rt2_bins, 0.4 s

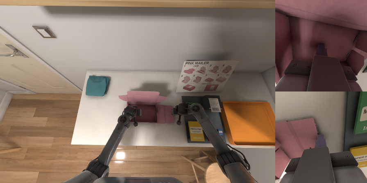R 374 -318 20, 4 -5 -100, -3 -100 5, 0. L 381 -7 17, 15 -26 -95, -5 -97 26, 0. Base. Head 0 69. Camera 217 0 933, 36 0 -93, 0 -100 0

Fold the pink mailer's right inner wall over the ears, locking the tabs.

0 128 133 150 136 128 128 255 128 128 128 128 128 128 254 128 128 128 128 128
